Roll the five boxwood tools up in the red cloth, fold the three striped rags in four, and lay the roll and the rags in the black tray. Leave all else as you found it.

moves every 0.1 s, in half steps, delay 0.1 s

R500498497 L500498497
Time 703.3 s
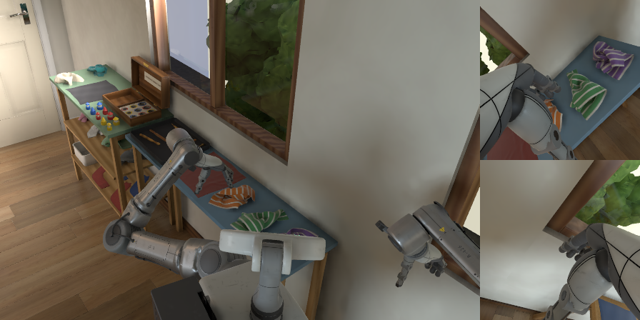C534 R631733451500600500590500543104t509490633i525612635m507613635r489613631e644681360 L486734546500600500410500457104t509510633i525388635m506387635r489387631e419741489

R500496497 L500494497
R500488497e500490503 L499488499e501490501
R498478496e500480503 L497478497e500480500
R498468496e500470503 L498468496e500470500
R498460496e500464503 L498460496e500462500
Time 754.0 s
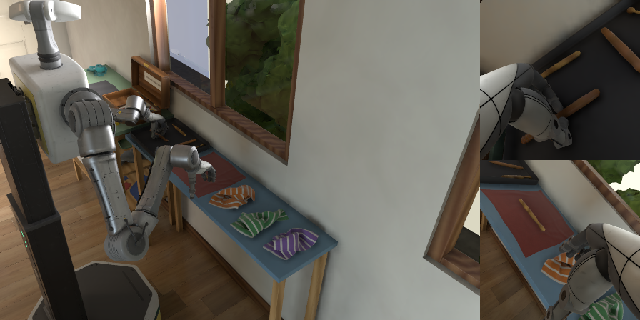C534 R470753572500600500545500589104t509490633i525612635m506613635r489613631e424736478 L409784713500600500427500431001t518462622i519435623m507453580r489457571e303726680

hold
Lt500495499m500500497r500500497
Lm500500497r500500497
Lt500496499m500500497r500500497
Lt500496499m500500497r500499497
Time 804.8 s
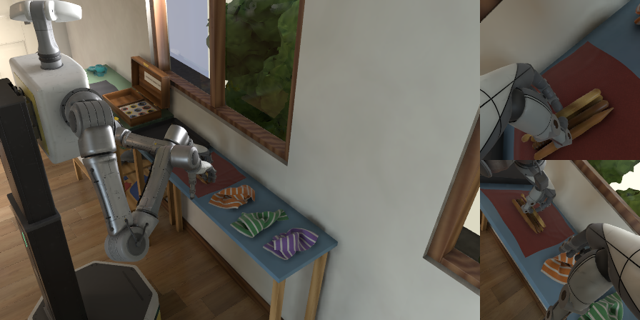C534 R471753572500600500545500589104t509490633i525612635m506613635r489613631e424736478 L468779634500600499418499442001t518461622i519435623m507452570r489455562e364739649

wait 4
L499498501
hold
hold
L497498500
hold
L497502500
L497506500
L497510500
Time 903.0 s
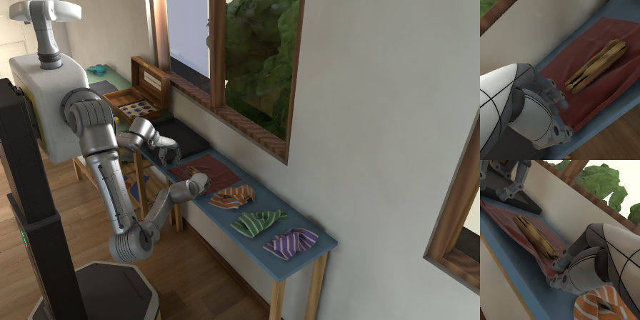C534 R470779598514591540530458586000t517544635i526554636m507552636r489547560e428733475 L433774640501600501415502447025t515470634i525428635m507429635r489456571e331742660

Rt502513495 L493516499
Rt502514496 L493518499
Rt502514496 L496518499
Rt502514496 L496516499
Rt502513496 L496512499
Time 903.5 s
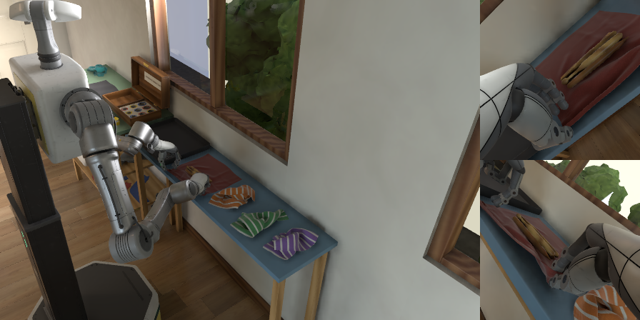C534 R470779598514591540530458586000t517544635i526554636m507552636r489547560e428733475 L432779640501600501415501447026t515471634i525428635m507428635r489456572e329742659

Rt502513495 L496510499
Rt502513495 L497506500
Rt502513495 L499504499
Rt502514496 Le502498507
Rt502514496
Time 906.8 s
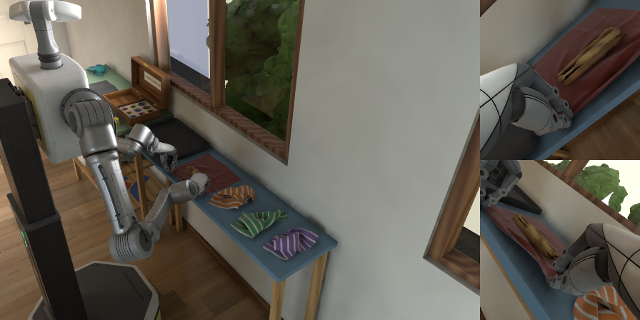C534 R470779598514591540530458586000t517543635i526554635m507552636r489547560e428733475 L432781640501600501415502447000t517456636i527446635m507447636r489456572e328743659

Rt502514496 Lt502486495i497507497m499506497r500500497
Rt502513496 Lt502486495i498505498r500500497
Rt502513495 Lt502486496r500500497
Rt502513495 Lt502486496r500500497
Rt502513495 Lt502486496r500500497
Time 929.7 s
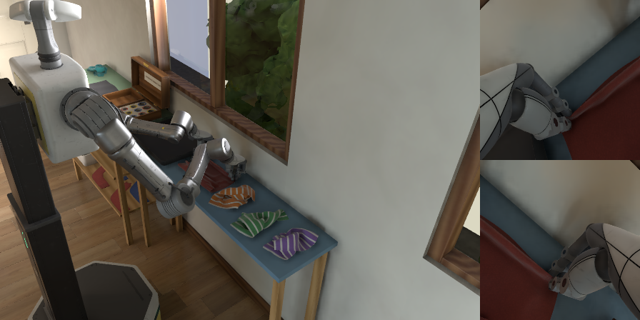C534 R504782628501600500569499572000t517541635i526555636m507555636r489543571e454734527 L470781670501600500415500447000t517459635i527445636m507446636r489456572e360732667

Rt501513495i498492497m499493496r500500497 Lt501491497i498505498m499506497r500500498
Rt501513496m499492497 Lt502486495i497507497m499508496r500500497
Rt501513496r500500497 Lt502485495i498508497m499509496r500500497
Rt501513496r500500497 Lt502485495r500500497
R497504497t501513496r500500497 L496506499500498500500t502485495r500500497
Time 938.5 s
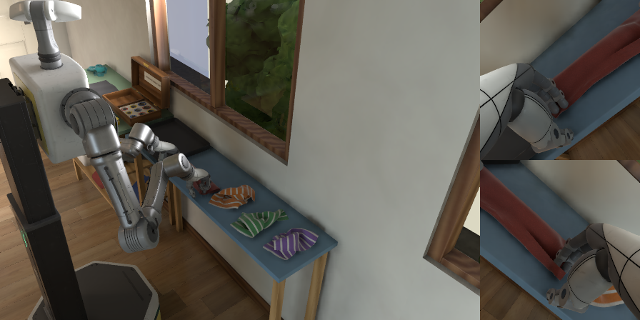C534 R467780598502600502570497572034t515526634i526575636m507576635r489544571e429741493 L433780641503600501415503447033t515474634i526425636m507425635r489456572e326745654

R485500490 L485500490
R485498490499500501500 L485500490e493500502
R484498488 L484500488
R482498487 L482498490
R482500487 L482498487
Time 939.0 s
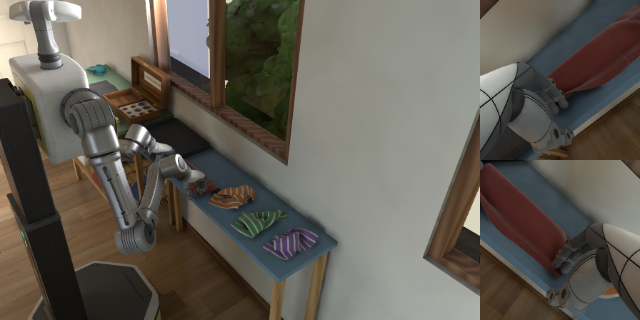C534 R463781595501600501570499572034t515526634i526575636m507576635r489544571e427742491 L429781638502600501415502447033t515474634i526425636m507425635r489456572e324745653

R482498487e494496486 L482498487
R481498488 L482498487
R481500488 L484498488
R484498488 L484498488
R485490490 L485492490
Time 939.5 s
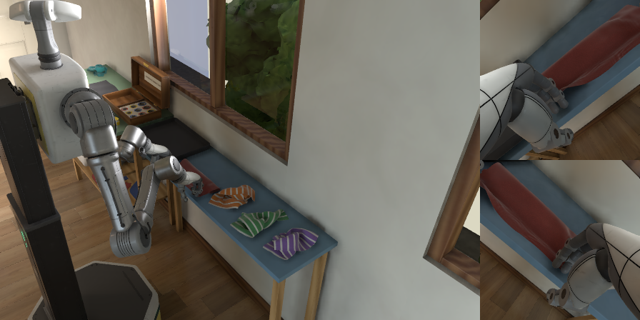C534 R459781592501600501570499572034t515526634i526575636m507576635r489544571e424741488 L425781635502600501415502447033t515474634i526425636m507425635r489456572e320746651

R487484491 L487484491
R487474491 L487474491
R487468491 L487468491
R490468494 L491468492
R493474493 L494474495
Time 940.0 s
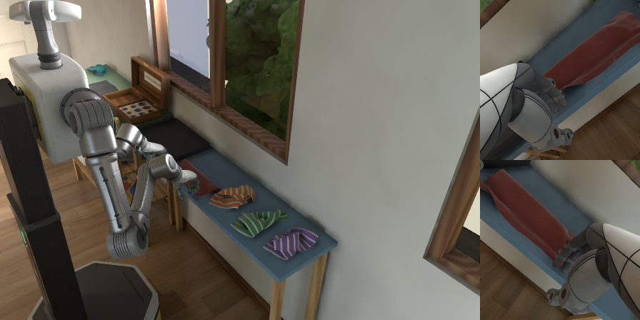C534 R456776590501600501570498572034t515526634i526575636m507576635r489544571e422740485 L422776633502600501415502447033t515474634i526425636m507425635r489456572e318746650

L496486499e507498507
R499494499
hold
L499498499
Lt500501500i500498499m500498500
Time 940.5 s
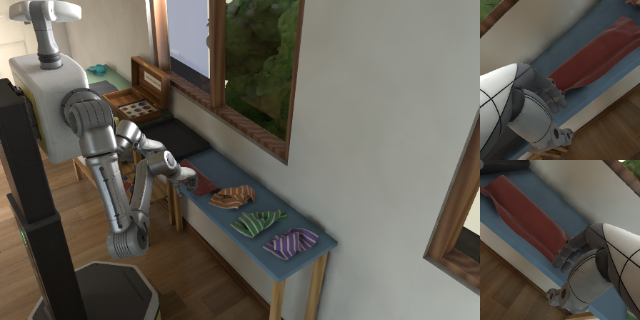C534 R455773589501600501570499572034t515526634i526575636m507576635r489544571e423740485 L421773632502600501415502447033t515474634i526425636m507425635r489456572e319746650

R500498497 L504496498t499505500i500495500m500495500
R501496493501498499500 L510494498t499508500i500491500m500492500
R506492487501496499500 L520492499500498500500t498510500i500490500m500490500
R509488481500494500500 L530488500500496500500t498511500i500489500m500489500
R513486477500494500500 L540486500t498510500i500490500m500490500
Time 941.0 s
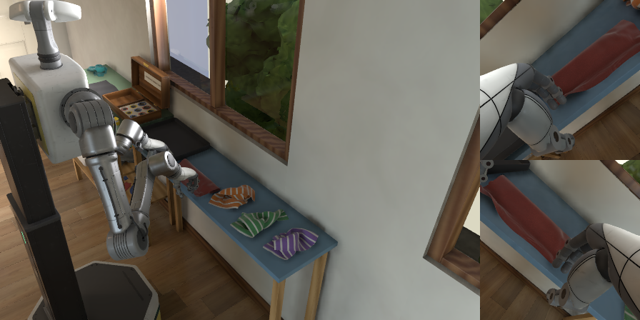C534 R456772587502600501568498573034t515526634i526575636m507576635r489544571e423739483 L424772632502600501416502446052t513483634i526415635m507415635r489456572e322746650

R515486474501494499500 L545486500500496500500t499507500
R517484472501492499500 L547486499
R517482469501492499500e526464459 L549486498500496500500
R518484468500492500500e526462459 L545488500
R518484468500492500500e523464462 L543492500500496500500
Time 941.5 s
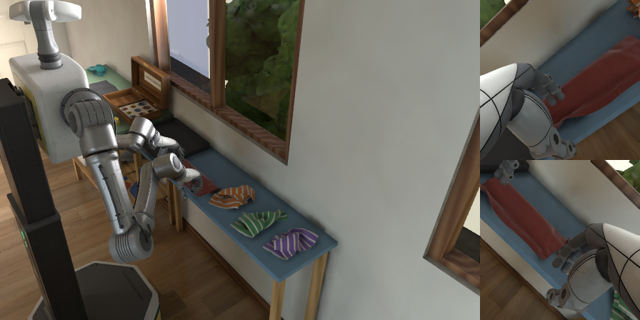C534 R461768580502600502563497578034t515526634i526575636m507576635r489544571e428733475 L437768632501600501417501444068t512492634i526407635m507407635r489456572e335747648

R515484474500492500500e521468465 L541496499
R516486476501494499500e519468469 L538498499501496499500
R514486478500494500500e518470473 L538500499
R513488479500494500500e517472478 L540502498500496500500
R514488481500494500500 L542504497499496499500
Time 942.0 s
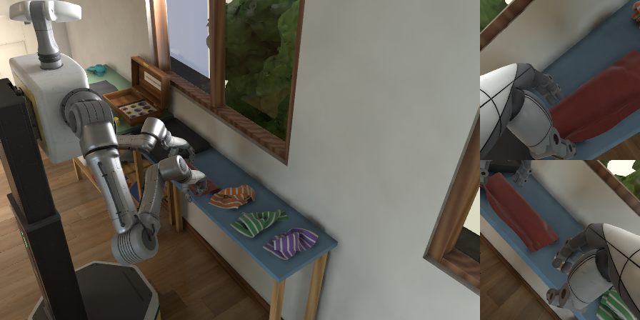C534 R466765573502600503558497582034t515526634i526575636m507576635r489544571e433724466 L448768632501600501419501441068t512492634i526407635m507407635r489456572e346745646

R516488482500494500500 L542506497499496499500
R517488483500494500500 L540508498
R517488483500494500500 L535508499500498500500e535488496
R516490485500494500500 L530508500500496500500e531490498
R516488488500494500500 L525508498
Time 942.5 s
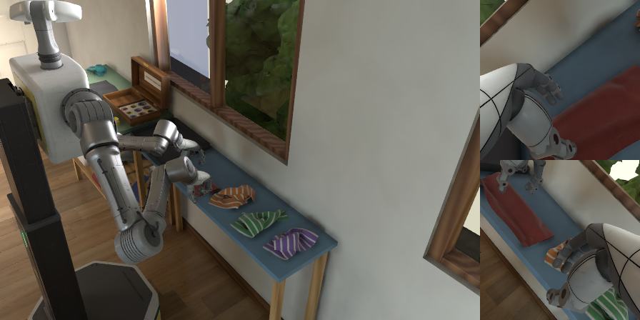C534 R471762569502600503553497585034t515526634i526575636m507576635r489544571e438716460 L459770632500600501421501439068t512492634i526407635m507407635r489456572e356743644

R513490488 L520508499
R512490489500496500500 L513508501
R507494493 L504510501
R503494497 L500512500
R500498497 L497516500
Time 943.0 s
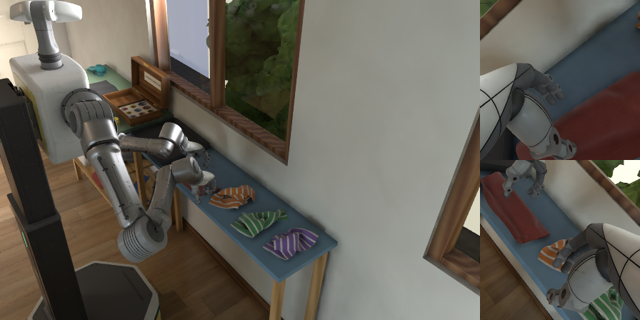C534 R474760566501600503550497586034t515526634i526575636m507576635r489544571e442710457 L463773631500600500421501438068t512492634i526407635m507407635r489456572e361742643

L497518500
L497520500
L499518499
L499518499
L499516501
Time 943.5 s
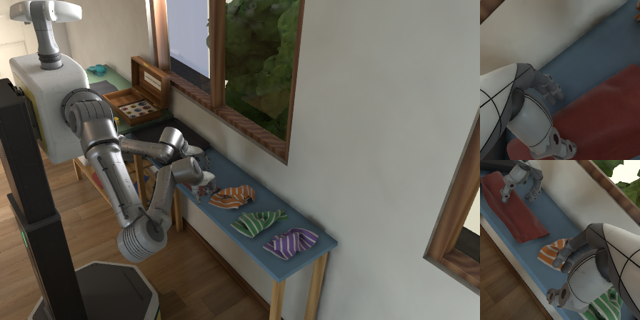C534 R474760566501600503550497586034t515526634i526575636m507576635r489544571e442709457 L463778631500600501421501438068t512492634i526407635m507407635r489456572e359743642

L499510501
L497506500
hold
L497500500
hold
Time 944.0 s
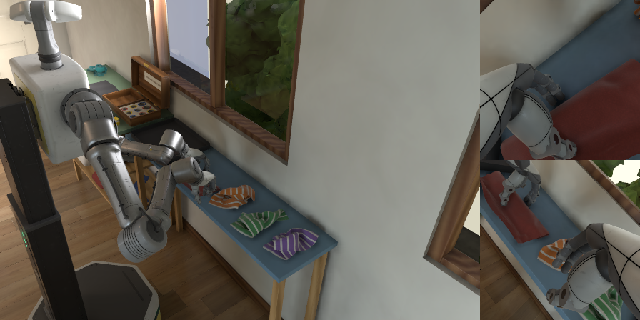C534 R474760566501600503550497586034t515526634i526575636m507576635r489544571e442709457 L463781631500600500421501438068t512492634i526407635m507407635r489456572e359743642

hold
hold
hold
R497498503
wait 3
Lt501496500i500503500m500503500
Lt501494500i500505500m500505500
Lm500505500
Lt501495500i500505500m500505500
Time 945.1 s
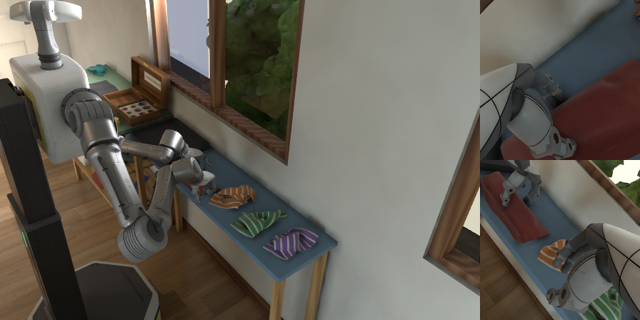C534 R474760566501600503550497586034t515526634i526575636m507576635r489544571e442709457 L463781631500600500421501438061t512487634i526410635m507410635r489456572e359743642

Lt501496500i500505500m500505500
Lt501496500i500505500m500505500
Lt501496500i500505500m500505500
Li500505500m500505500
Lt501496500i500505500m500505500
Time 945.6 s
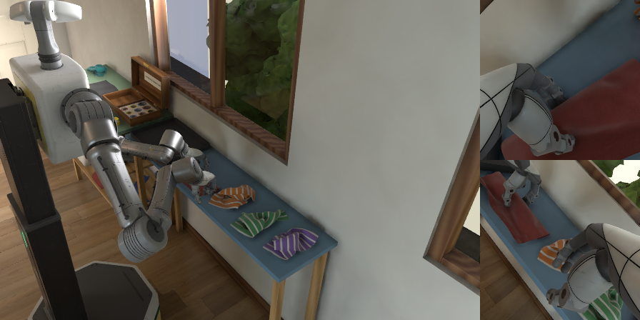C534 R474760566501600503550497586034t515526634i526575636m507576635r489544571e442709457 L463781631500600500421501438047t513481634i526418635m507418635r489456572e359743642

Li500505500m500505500
Lt501496500i500505500m500505500
Lt501496500i500505500m500505500
Lt501496500i500506500m500505500
Lt501496500i500506500m500505500
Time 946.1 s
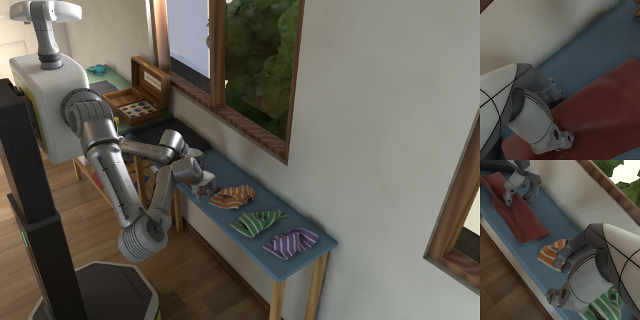C534 R474760566501600503550497586034t515526634i526575636m507576635r489544571e442709457 L463781631500600500421501438036t514477634i526425636m507425635r489456572e359743642

Lt501495500i500506500m500505500
Li499507500m500505500
Lt501495500i499507500m500505500
Lt500499500i499508499m500506500
Li500509499m500507500
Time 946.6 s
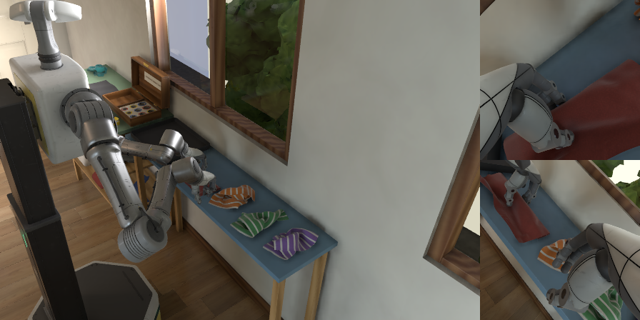C534 R474760566501600503550497586034t515526634i526575636m507576635r489544571e442709457 L463781631501600500421501438029t514477635i526431637m507430636r489456572e359743642

Li500509499m500507499
Li500509499m500508499
Lt501492499i499505498m499504498
Lt502486498i498507497m499506497r500500499
Lt502483498i498507498m499506497r500500497
